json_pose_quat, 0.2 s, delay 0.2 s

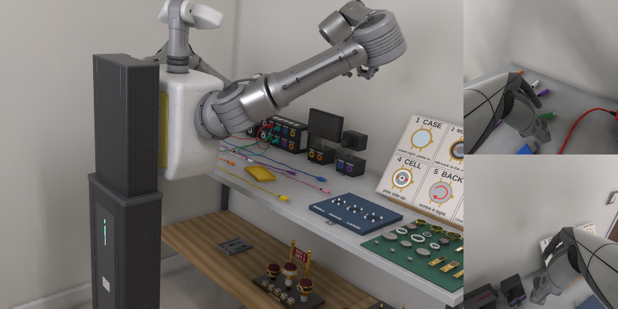R 645 -176 396, 41 41 -81, 71 -70 0, 22, tips 15 24 122, 17 77 124, 7 47 80, -11 44 71. L 606 597 22, 36 45 -82, 78 -63 0, 11, tips 17 -32 122, 18 -70 123, 7 -47 80, -11 -43 71. Base. Camera -720 -1198 655, 60 73 -32, 78 -62 6
{"right": {"position": [0.645, -0.176, 0.396], "rotation": [0.117, -0.878, -0.369, -0.282], "gripper": 0.022, "thumb": [0.015, 0.024, 0.122], "index": [0.017, 0.077, 0.124], "middle": [0.007, 0.047, 0.080], "ring": [-0.011, 0.044, 0.071]}, "left": {"position": [0.606, 0.597, 0.022], "rotation": [0.132, -0.860, -0.412, -0.270], "gripper": 0.011, "thumb": [0.017, -0.032, 0.122], "index": [0.018, -0.070, 0.123], "middle": [0.007, -0.047, 0.080], "ring": [-0.011, -0.043, 0.071]}, "base": [0.000, 0.000, 0.000]}

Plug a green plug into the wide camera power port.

{"right": {"position": [0.644, -0.176, 0.396], "rotation": [0.118, -0.878, -0.369, -0.282], "thumb": [0.015, 0.023, 0.122], "middle": [0.006, 0.047, 0.079]}, "left": {"position": [0.611, 0.603, 0.002], "rotation": [0.131, -0.860, -0.410, -0.273], "gripper": 0.010, "thumb": [0.016, -0.032, 0.122], "middle": [0.006, -0.047, 0.081]}}
